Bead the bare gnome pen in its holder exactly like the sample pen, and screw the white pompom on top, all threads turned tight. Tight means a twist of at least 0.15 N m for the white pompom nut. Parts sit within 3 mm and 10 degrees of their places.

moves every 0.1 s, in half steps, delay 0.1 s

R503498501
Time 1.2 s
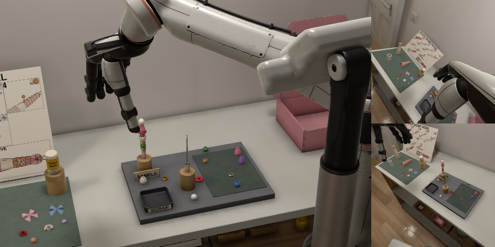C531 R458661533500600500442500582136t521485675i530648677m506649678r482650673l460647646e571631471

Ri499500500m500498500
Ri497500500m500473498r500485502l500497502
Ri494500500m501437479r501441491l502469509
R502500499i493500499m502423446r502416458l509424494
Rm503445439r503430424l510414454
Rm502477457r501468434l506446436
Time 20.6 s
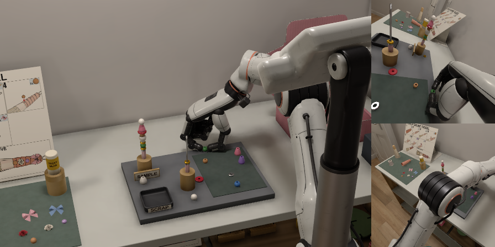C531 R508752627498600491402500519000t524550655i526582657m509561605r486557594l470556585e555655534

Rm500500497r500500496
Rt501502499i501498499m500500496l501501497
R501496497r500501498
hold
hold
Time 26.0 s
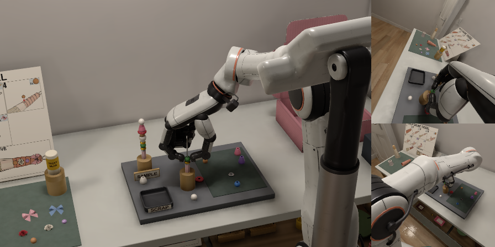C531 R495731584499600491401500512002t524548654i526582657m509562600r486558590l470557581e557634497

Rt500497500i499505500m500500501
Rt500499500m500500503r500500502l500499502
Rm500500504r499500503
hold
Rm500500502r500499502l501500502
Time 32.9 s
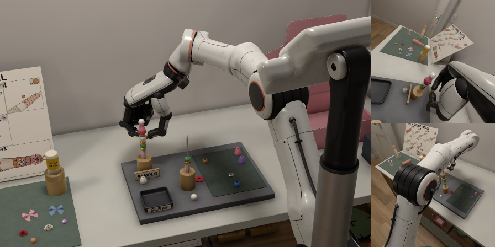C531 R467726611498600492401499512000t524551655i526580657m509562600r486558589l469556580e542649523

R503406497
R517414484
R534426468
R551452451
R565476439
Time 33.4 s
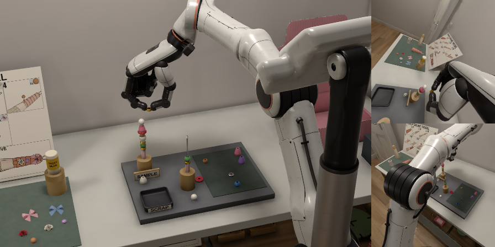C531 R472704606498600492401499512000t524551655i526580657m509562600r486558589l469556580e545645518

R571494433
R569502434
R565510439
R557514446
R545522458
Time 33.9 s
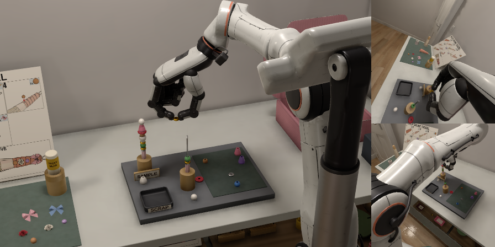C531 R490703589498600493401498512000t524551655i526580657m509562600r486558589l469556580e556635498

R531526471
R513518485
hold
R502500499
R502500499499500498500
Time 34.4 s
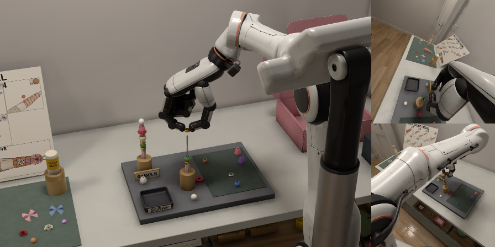C531 R495707584498600492401499512000t524551655i526580657m509562600r486558589l469556580e558633492

hold
hold
R501506497
R501512497
R502512499
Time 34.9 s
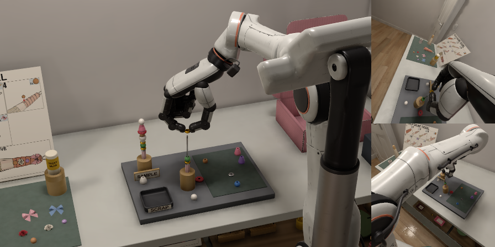C531 R495709584499600491401500512000t524551655i526580657m509562600r486558589l469556580e558633492

R502508499
R501506497
R499508498
R500510500
R502512499
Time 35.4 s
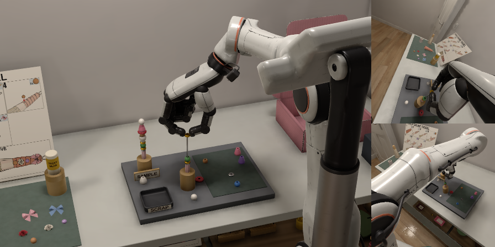C531 R495711584499600491401500512000t524551655i526580657m509562600r486558589l469556580e558633493

R502518499
R502522499
R501530497
R501536497
R501538497
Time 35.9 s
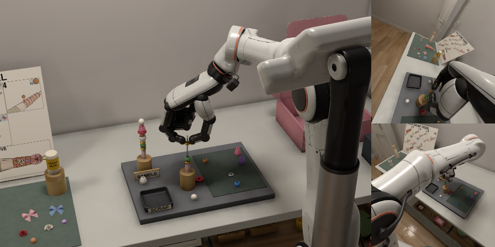C531 R495718584499600491401500512000t524552655i526580657m509562600r486558589l469556580e558633494

R502536499
R502530499
R501526497
R501514497
hold
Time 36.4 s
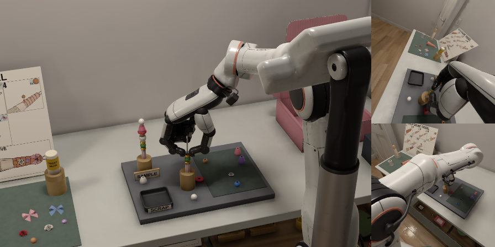C531 R495727584499600491401500512000t524552655i526581657m509562600r486558589l469556580e557634496

hold
Rt501502499r500500499
Rt501497503i499503505
Rt499483516i496526519m500500502r500500501
Rt494460523i493553521m500500503r500500503l501500501
Rt495445517i496558511l501500502
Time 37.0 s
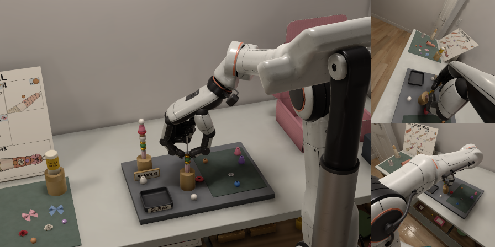C531 R495727584499600491401500512006t524547660i524588666m509562600r486558589l469556580e557634496

Rt500453505i501536501m500500504r500500503l500500502
Rt502472497r500500503l500500503
Rt501488497i501505499r500499502
hold
hold
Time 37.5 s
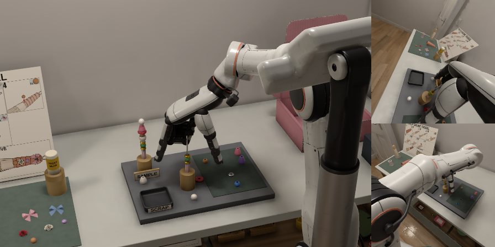C531 R495727584499600491401500512096t521486676i522644678m509562605r486558593l469556584e557634496

R500484500t500510501i500492501
R499468498t500512502i500486502
R497458499504498500500t500512501i500484501
R495456498506498499500t500511500i500487500
R488452499506496499500t500510500i500489500
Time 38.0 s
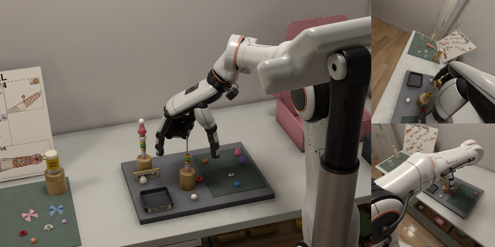C531 R495722584499600493401500512080t521496677i521634678m509562605r486557594l470556584e557633494

R484446498510494498500t500511500i500488500
R480448500513492499500t500511500i500488500
R478450499515492500500t500510500i500488500
R475456498517492499500t500510500i500488500
R473460499520492500500t500510500i500488500
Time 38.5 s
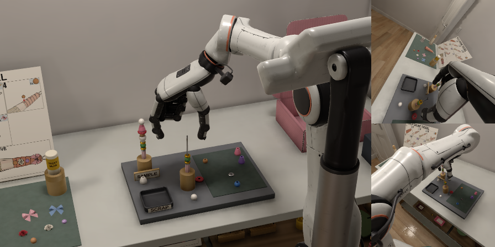C531 R490708585500600503400500506054t521513677i521614678m509562605r486557594l470556584e558632490

R473468499520490500500t500510500i500488500
R475476498518490501500t500510500i500495500
R474482501518490501500t500510500i500496500
R474484501518490501500t500499500
R473490499519490503500t500500499i500495499m500500498r500500498l501500499
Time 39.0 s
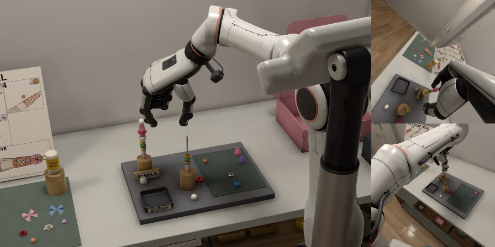C531 R482700586500598521400500497032t521528677i521601678m509562605r486557594l470556584e558632485

R475498498519492503500t500502500i500499500m499500500r499500500l501500501
R475504498519492503500t500506500r500500501
R476510500519490503500r500500501l500500501
R478518499519490504500t500502500i500498500
R478528499519490504500t500502499m500500498r500500498l500500498
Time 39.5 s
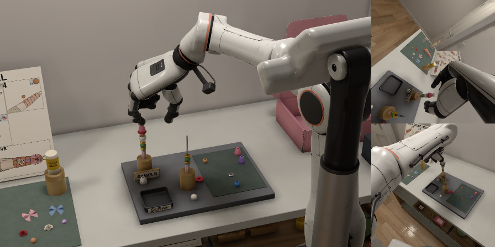C531 R474700587496593538401500488027t521532677i522599678m509561605r486557594l470556585e559631482

R477538497519490503500t500502500i499500500m500501500r499500500l501500500
R478548499517492503500m500500501
R484554498513494505500r500500501l500500501
R488556499511494504500m500500501
R493554499508496503500
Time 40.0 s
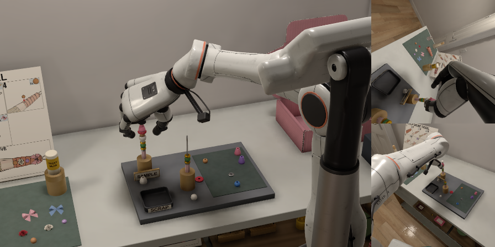C531 R467711588490585551402500481025t521534677i521599678m509561605r486557594l470556585e559631480

R496554500505496502500
R497552499505498502500
R499548498
R499540498503498501500
R499536498
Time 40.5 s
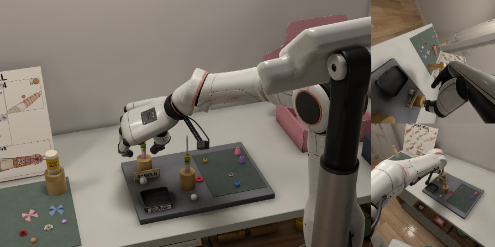C531 R465726588488582555402500479025t521534677i521599678m509561605r486557594l470556585e557632483

R501532497
R502526499
R502514499
hold
hold
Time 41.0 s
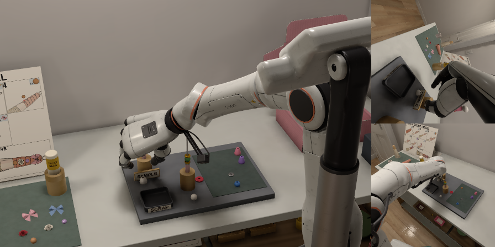C531 R465734588487582556403500478025t521534677i521599678m509561605r486557594l470556585e555632486

hold
R502506499t500503500i500496500
R500516500t500505500i500494500
R500522500t500505500i500494500
R502524499t500505500i500494500
R504524498t500504500i500495500
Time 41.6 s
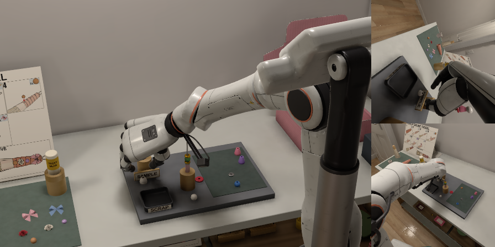C531 R465737588487582556403500478018t522539677i522594678m509561605r486557594l470556585e554632488

R502522499t500501500i500498500
R502520499t500502499i500496499m500500498r500500498l501500499
R502520499t500502500i500499500m500501500r499500500l501500500
R502516499i500496499m500500499r500500499l500500499
R502510499t500501500m500500498r500501498l500500498
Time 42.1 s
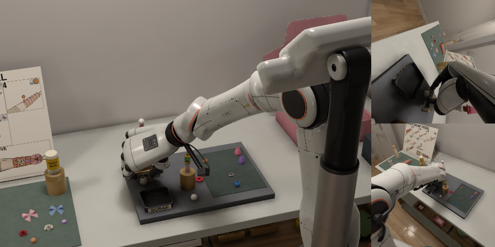C531 R465743588487582556403500478011t522543676i522589678m509562604r486557593l470556584e553633491

R502506499i499500500m500500501r500500501l500500501
R502504499l501500501
R502502499t499500500
Ri500501500m499500501
Rm499500500
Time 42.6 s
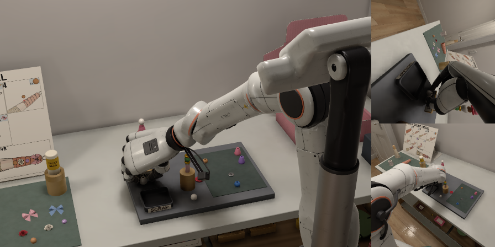C531 R465746588487582556403500478010t522544676i522589678m509562605r486557594l470556585e552633492

Rt500502500i501497500
Rt500504500i501495500
Rt500504500i501495500
Rt500504500i501495500
Rt500504500i501495500
Rt500504500i500495500
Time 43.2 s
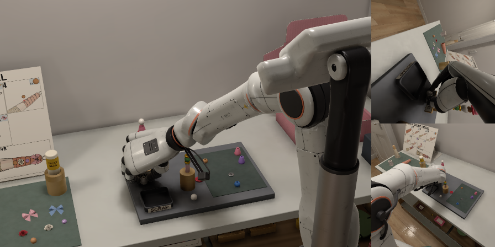C531 R465746588487582556403500478003t521548676i523583678m508562605r486557594l470556585e552633492

Rt500501500i500497499m500500499r500500499l500500499
Rt500501499i499498498m501500497r500501497l500500498
Rm501500496r500501496l500500497
Ri500499499m501500496
hold
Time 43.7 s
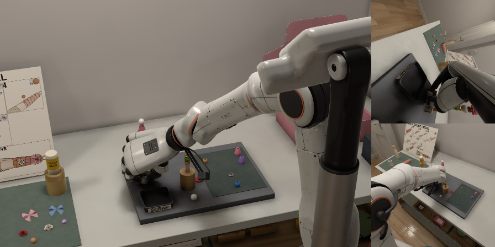C531 R465746588487582556403500478003t521548676i523582678m509562602r486558591l470556582e552633492

Ri500499500m500500498r500500498l501501498
hold
hold
R502494499
R502490499
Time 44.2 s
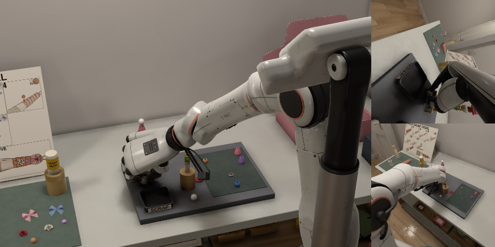C531 R465746588487582556403500478003t521548676i523582678m509562600r486558589l470557580e552633492

R500484500
R500476500
R502462499
R504450498
R510434498500504500500
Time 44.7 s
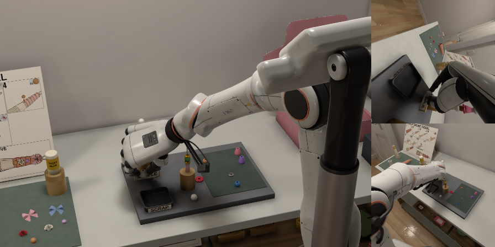C531 R465739588487582556403500477003t521548676i523582678m509562600r486558589l470557580e554633489

R518424496500510500500
R530422493500518500500
R537428490499522498500
R542436490499524498500
R542442490500524500500
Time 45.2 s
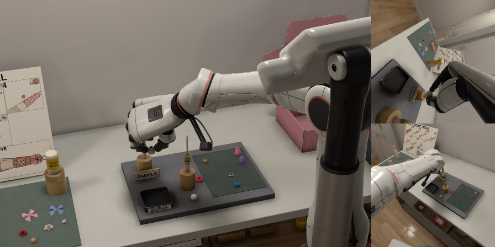C531 R472719586495582557400500491003t521548676i523582678m509562600r486558589l470557580e562631477

R542448492500524500500
R542450492499524498500
R544456491499526498500
R544460491501526497500
R544464491501526497500
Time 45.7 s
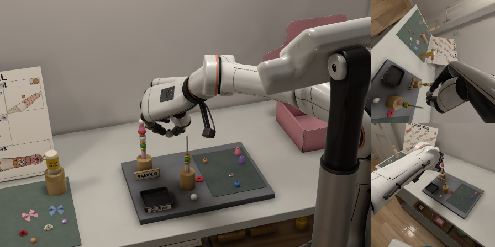C531 R485706584507582557401499514003t521548676i523582678m509562600r486558589l470557580e570632464

R542474492499524498500
R534490494499520498500
R526504495501516497500
R514506498501508497500
hold
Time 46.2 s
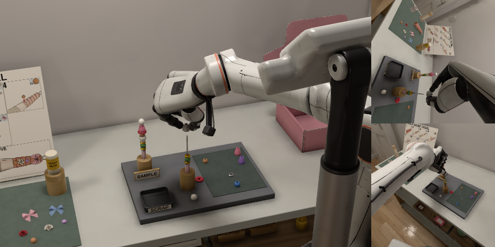C531 R494702582518582555405499532003t521548676i523582678m509562600r486558589l470557580e575633457

hold
hold
R502500499
hold
R502502499
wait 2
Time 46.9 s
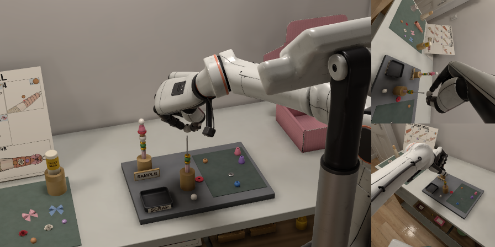C531 R495702582519582554405500532003t521548676i523582678m509562600r486558589l470557580e575633457

hold
R502506499
R500512500
R500512500
R500508500
R500508500
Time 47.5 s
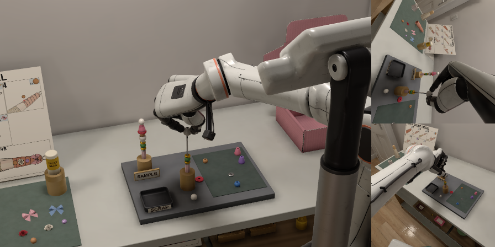C531 R495704582519582554405500532003t521548676i523582678m509562600r486558589l470557580e575633458

R500508500
R502510499
R502514499
R500522500
R500530500
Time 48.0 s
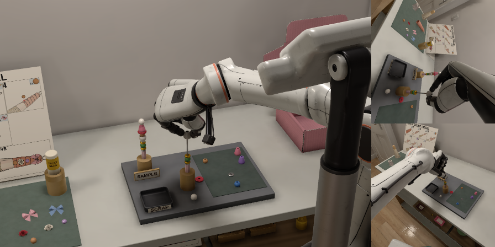C531 R495707582519582554405500532003t521548676i523582678m509562600r486558589l470557580e575633458

R500540500
R502544499
R502540499
R502534499t499501500
R500518500t500501500i500499500
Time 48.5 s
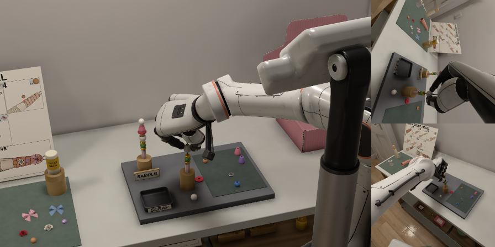C531 R494718582519582554405500532003t521548676i522582678m509562600r486558589l470557580e573632460

Rt500499500i500501500
Rt501498500
R502500499t501497500i500502500
Rt500497500i499503500
Rt500497500i499504500
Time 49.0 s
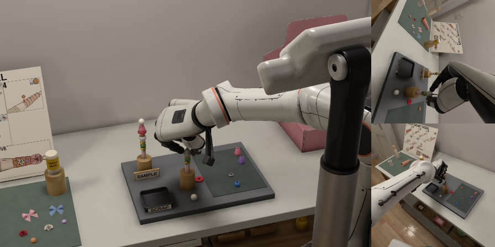C531 R494720582519582554405500532005t521546676i523583678m509562600r486558589l470557580e573632461

Rt500499500i499505500m500500501r500500501l500500501
Rt500499500m500500503r500500503l500499502
hold
Ri500502500m500500503r500500503l500500502
Rm499500502r500500503l500500502
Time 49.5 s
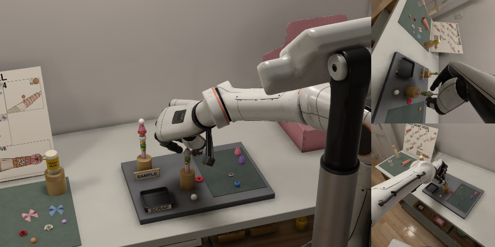C531 R494720582519582554405500532011t521543676i522589678m509562603r486557591l469556582e573632461

Rm499500502
Rl501499502
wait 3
R500498500
hold
R501498502
hold
hold
Ri501500500
